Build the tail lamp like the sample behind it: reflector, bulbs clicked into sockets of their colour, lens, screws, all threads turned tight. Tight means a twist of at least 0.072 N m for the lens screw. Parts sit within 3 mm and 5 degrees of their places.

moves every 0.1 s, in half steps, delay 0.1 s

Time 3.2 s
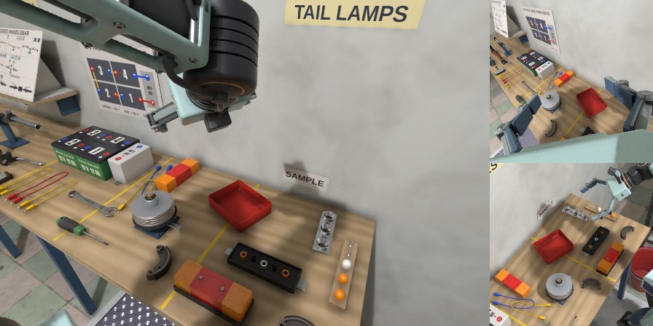C533 R483550368477554581592485536138e444478252

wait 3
R498498499e504500493
Re508502486
R499496497501500498500e511502481
R501496498e512502479
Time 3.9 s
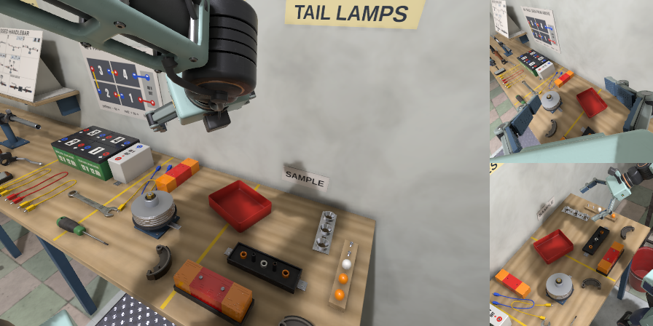C533 R483550368477554581592484536138e446478250

R499496497e517502478
Re522504478
R500498500e525504477
Re526504478
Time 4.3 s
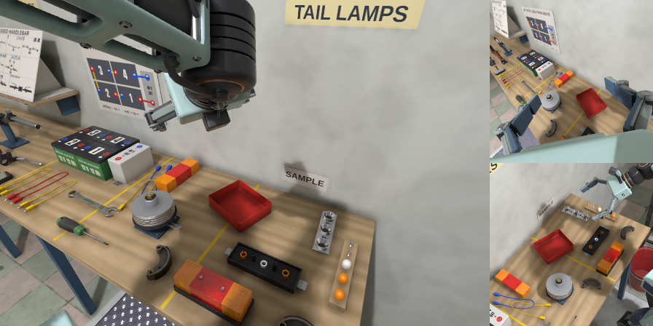C533 R483549368477554581592484536138e450479245

R502500501e526504483
R502504501e526504487
R501506503499500502500e524504491
Re518502492
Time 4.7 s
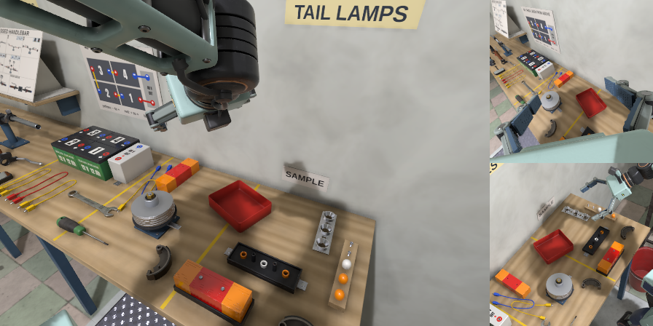C533 R483550368477554581592485536138e456480242

R500502500
R500502500
hold
hold
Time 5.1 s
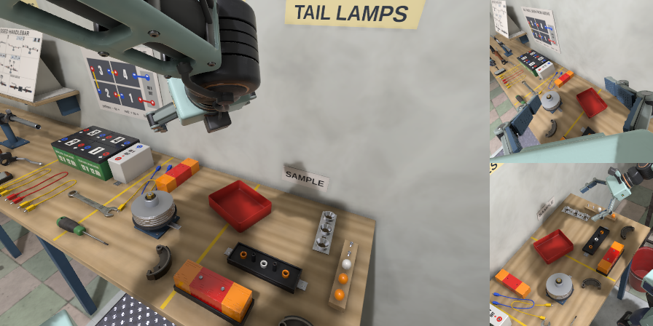C533 R483550368477554581592485536138e457480242

hold
R517516503497506501460
R535536506494512503460
R554554510491516504460
R566566513488522505460
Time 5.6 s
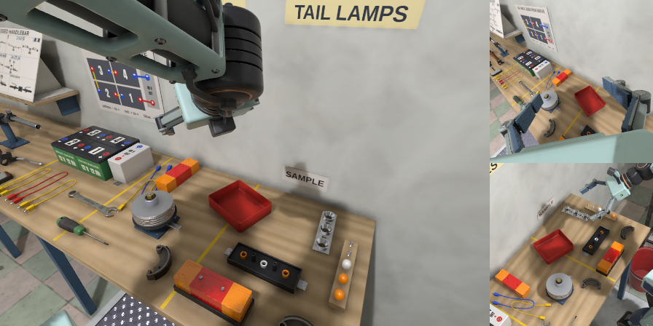C533 R488555369481556580594487531121e457478249

R577576514488526505460
R584584514488528505461
R589588514490530506500
R589588514491532504500
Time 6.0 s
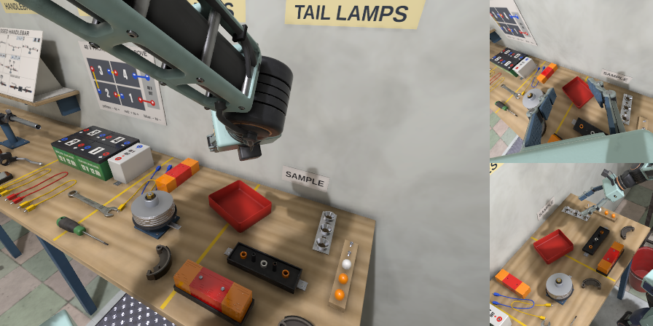C533 R505572372493563578599493514063e457478272

R589586514492534502500e507524624
R589584514494534503500
R588584516495532501500
R591586515496532502500
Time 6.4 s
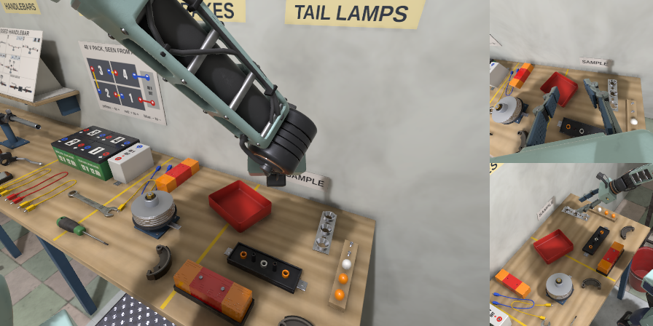C533 R525591375509567574600497491061e461485299

R589586514499534502500
R586584515499534502500e529566595
R582580514500532500500e527570587
R578576512503530499500e531572575
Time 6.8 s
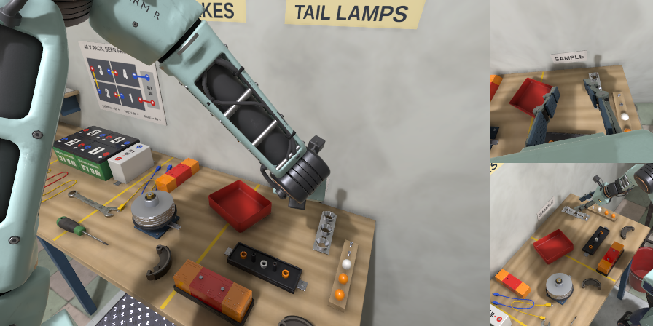C533 R544610378525569568595498468061e468499320

R572568511504528500500e529568563
R562560512504524500500
R551550511503520499500
R542542508503518499500
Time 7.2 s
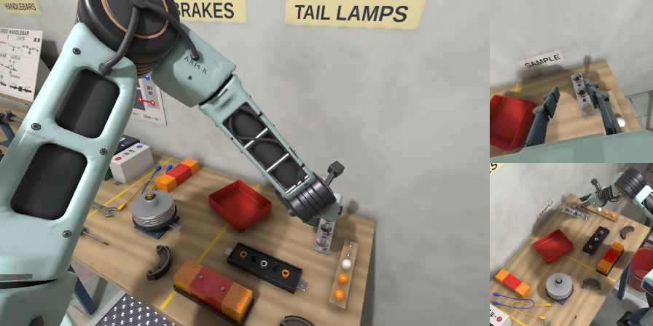C533 R559624380537567564587499451061e474513331

R533532507503514499500
R525524505503510499500
R514512503
hold
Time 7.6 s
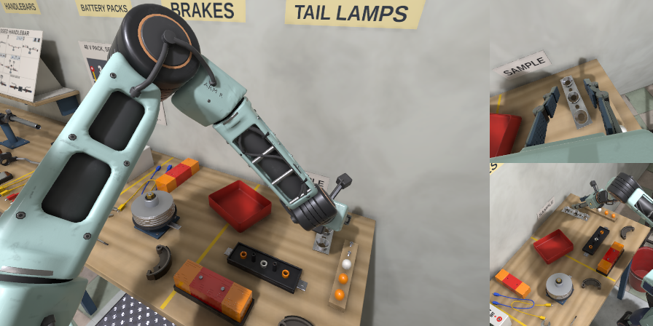C533 R565631381543566562582500443061e477519335

hold
hold
R494516510500502500496
R490532517500504500500
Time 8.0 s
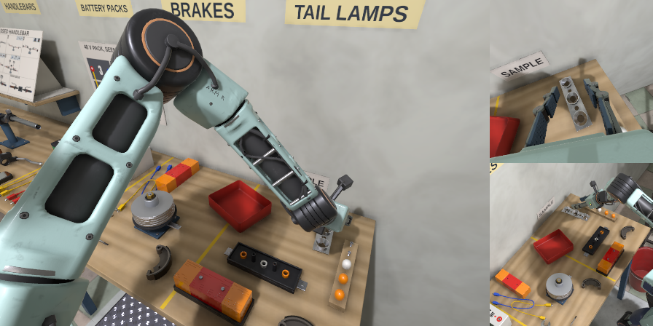C533 R565631382543566562582500443061e476520336

R491542516
R496544507
R499540502
R500534500
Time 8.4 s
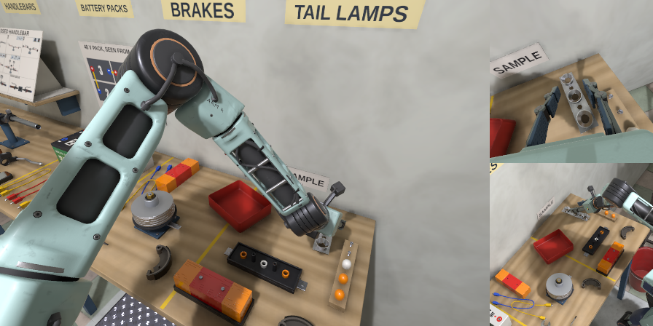C533 R564640384544566561581500441057e476527340

R500528500
R500522500e498524512
R500512500e495516509
R500504500e498506503
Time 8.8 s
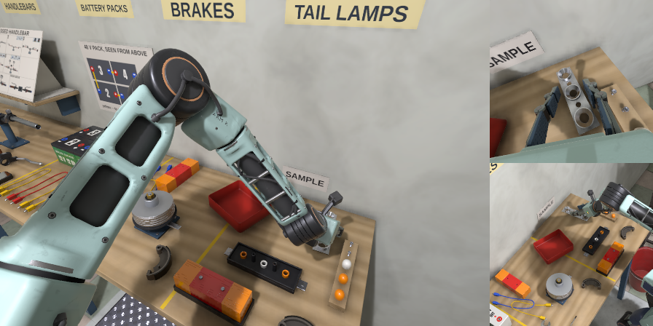C533 R564646384544566561581500442057e476532342

hold
hold
R500500500500500500478
hold
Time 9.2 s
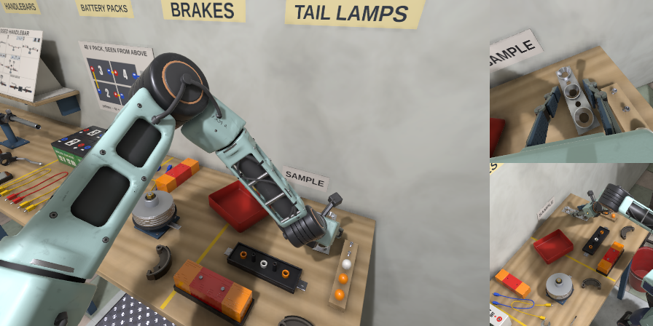C533 R564646384544566561581500442056e476532342

hold
hold
hold
hold
R498496499
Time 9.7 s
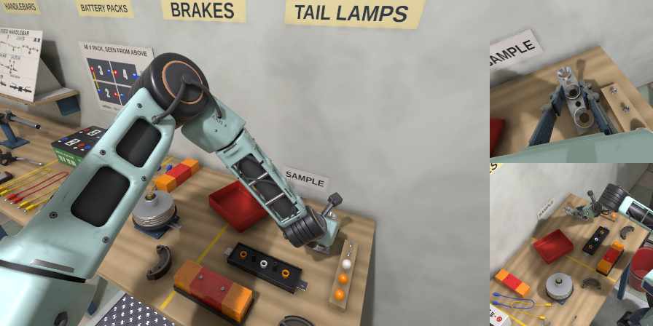C533 R564646384544566561581500442037e476532342

R497480498500498500500
R493462496500494500500
R482448487500482500500
R470444480500470500500
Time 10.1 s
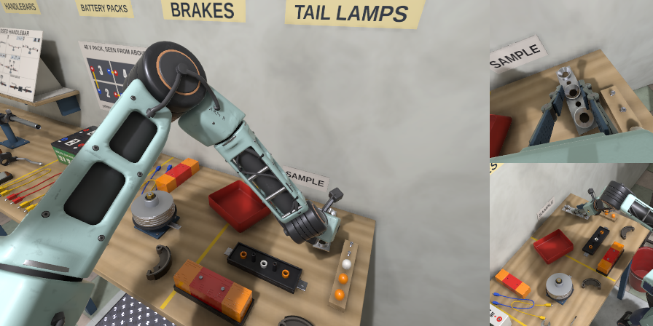C533 R562639383540566564585500447037e476525339

R459456472500460500500
R450474467500452500500
R445488464500448500500e536496481
R445496464500446500500e537506487
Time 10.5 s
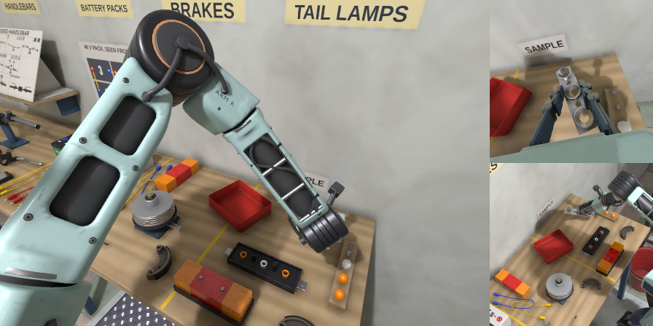C533 R552632376518566573597499477037e482519333

R443502463500444500500e538512490
R441502462500444500500e538516490
R441500462501446503500e534516492
R441500462501444503500e532518496
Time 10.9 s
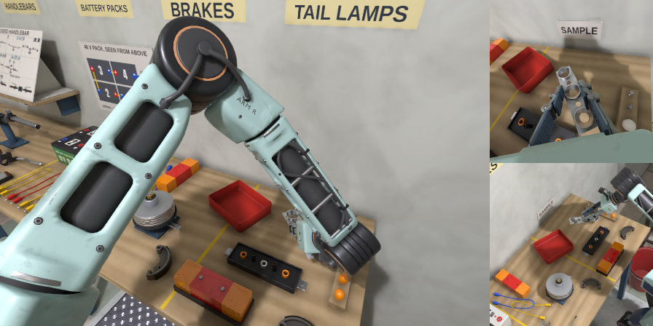C533 R539632368488566574599499517037e489521331

R444502461500446500500e527520497
R444502461500446500500e521520500
R447502463499450502500
R454500467499456502500
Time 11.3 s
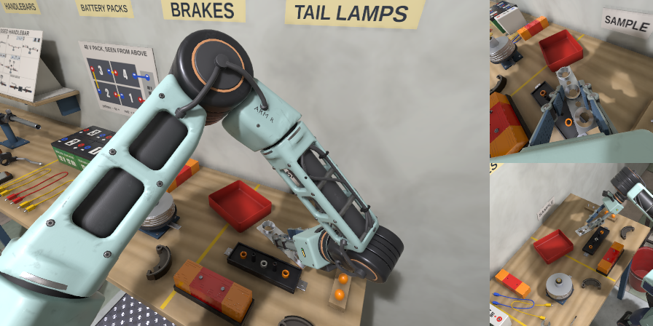C533 R528632360460566564585500553037e493525331

R460500473500462500500
R466500476500466500500
R471502481500472500500
R477504484500478500500
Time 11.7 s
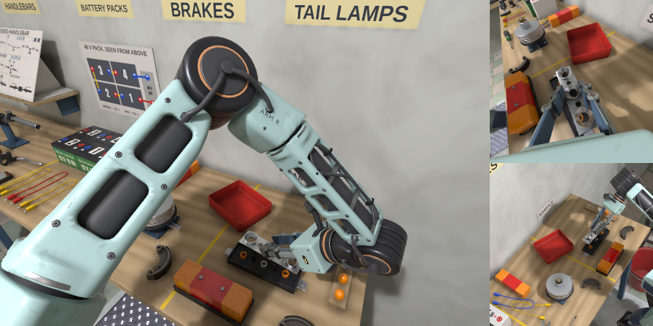C533 R520632354446566552569500572037e494526331

R485510489500486500500e500514507
R493514496e502518508
R498510499499498502500
hold
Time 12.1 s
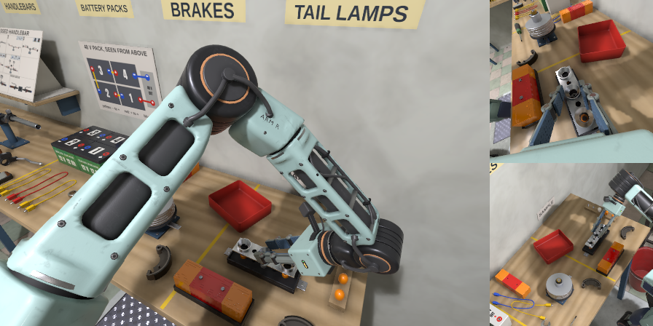C533 R518634353442566548564500577037e494529333

hold
R500500500
hold
R499504502
R497506501
R497508501
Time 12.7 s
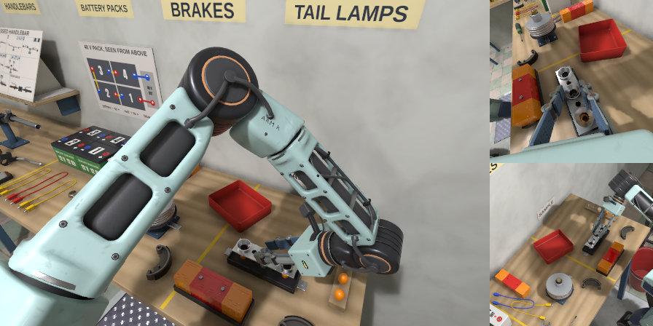C533 R518635353442566548564501577037e494529333

R500508500
R502508501
R502510501
hold
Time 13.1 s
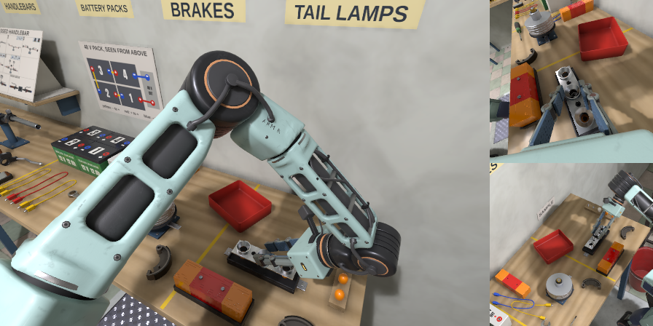C533 R518637353442566548564501577037e495531333

hold
hold
R500508500496500502500
R501514503493500505500
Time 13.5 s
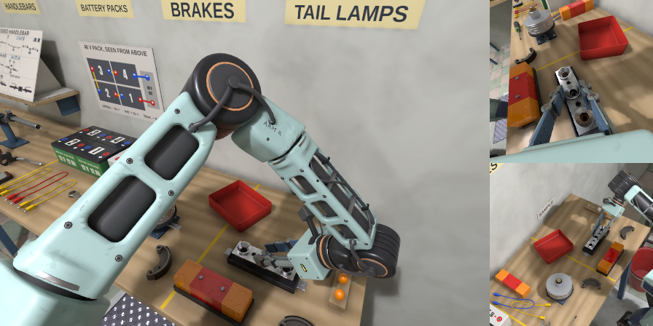C533 R518638353442566547564502577037e495531333

R501516503492500507500
R501512503493500505500
R500510500
R498506499
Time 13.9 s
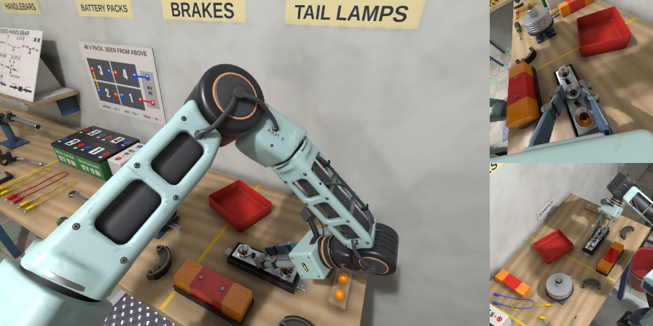C533 R518641354439567543564508577037e496534334

R499506497506500497500
R499508497511500493500
R499510497511500493500
R499510497507500495500
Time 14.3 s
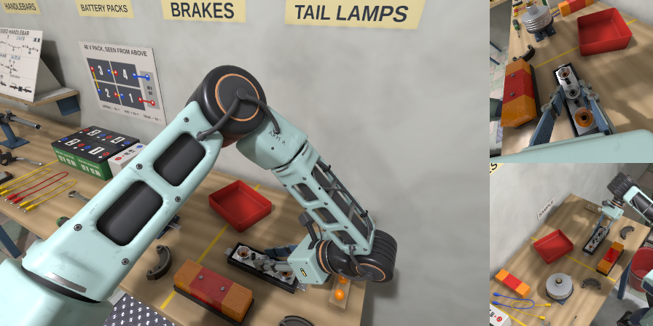C533 R518642353442566548564501577037e497534334

hold
hold
R500502500500500500513
hold
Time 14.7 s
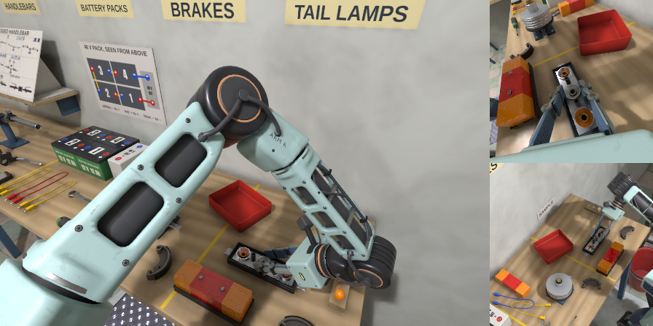C533 R518643353442566549564499577038e498535333

hold
hold
R500498500
R501482498502498497500
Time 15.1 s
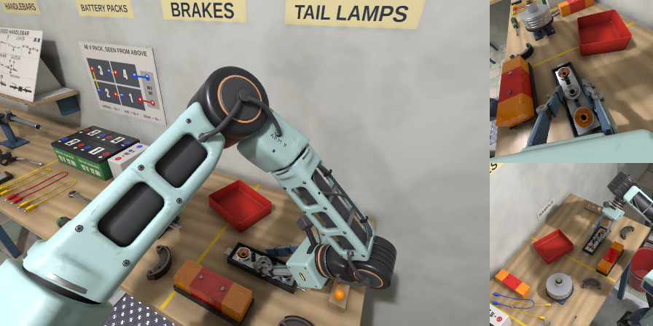C533 R518643353442566549564499577049e498534333

R504464498503492490500e479472500
R510456494507480476500e465460501
R517458491511466460500e454450499
R524460486514454448500e445442496
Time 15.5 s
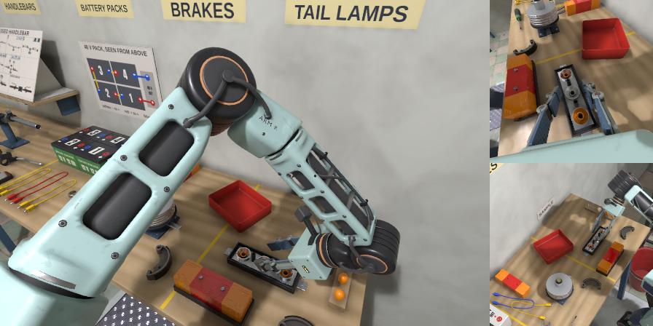C533 R520635352448573544551485585050e491526333

R530462485514444439500e437440494
R532476484511438437500e437450497
R532490484508432438500e440462500
R531500483501430441500e443474502
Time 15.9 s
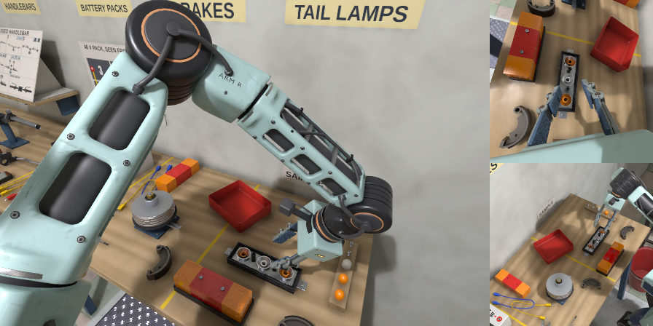C533 R527629348467589532497465594050e478515332

R533502482498426443500e443478502
R533502482493424448500e445484503
R532502484488424452500e447488504
R532502484482424455500e446492506
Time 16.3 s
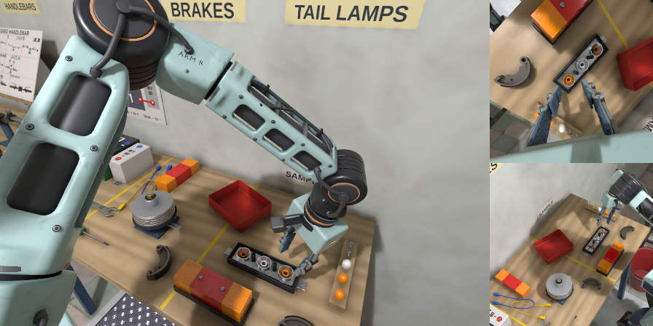C533 R534629345491598516437482575050e467512332

R533502482476420457500e448496507
R533500482473420459500e448504510
R532500484468422463500e449510512
R531502483462422469500e453518517
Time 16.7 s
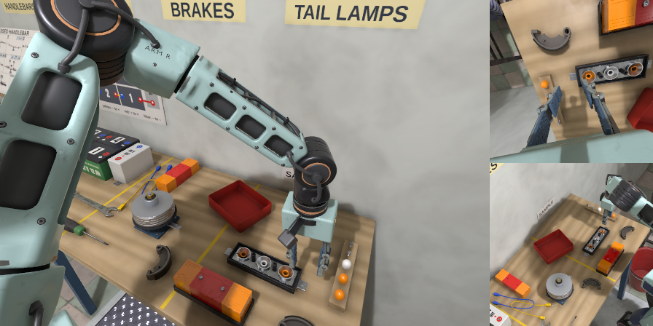C533 R541629341517599499405516526050e456512334

R532502481459424472500e454524520
R534500480453426473500e454534524
R533498482448428477500e454542529
R530500485448434482500e455550530
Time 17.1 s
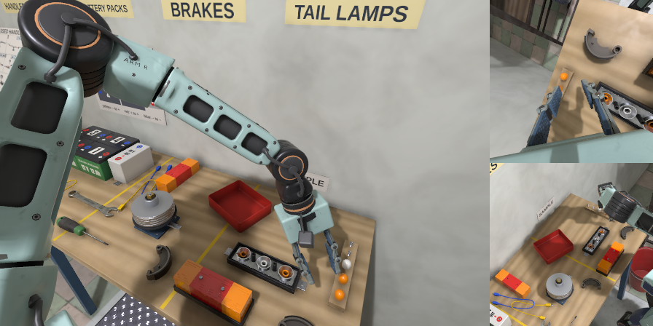C533 R548629337540590482413532463050e447518339

R528502484449442485500e458554529
R525502484451450488500e464558528
R523504488454456492500
R519510490460464493500
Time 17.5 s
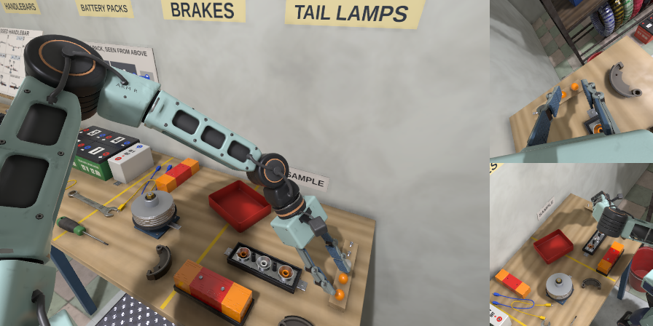C533 R554629334557577471438517423050e439530345

R516516493466472495500
R511516493474480497500
R507512495480486498500
R504506498489492499500
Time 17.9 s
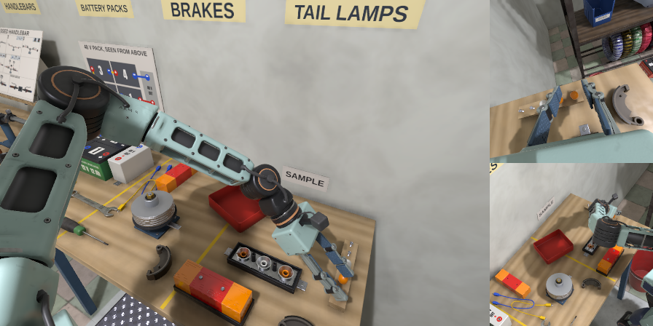C533 R556632333564568466452501412050e436539348

hold
hold
hold
R502516501502502501484
R501530503
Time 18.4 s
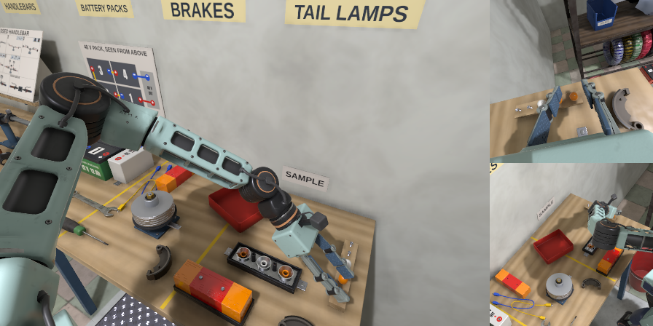C533 R557633333565568466453500412050e436540348

R501534503
R502528501
R500524500
R501518503
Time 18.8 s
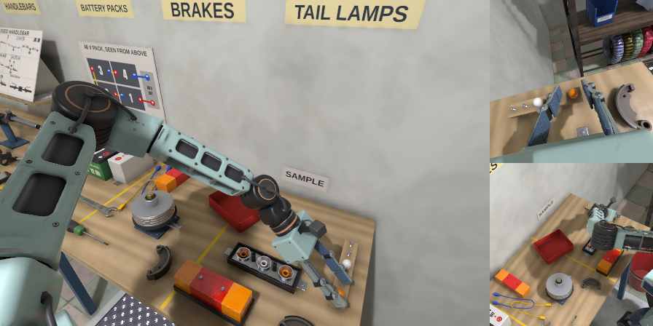C533 R557640333565568465453500412049e438545350

R500510500
hold
hold
hold
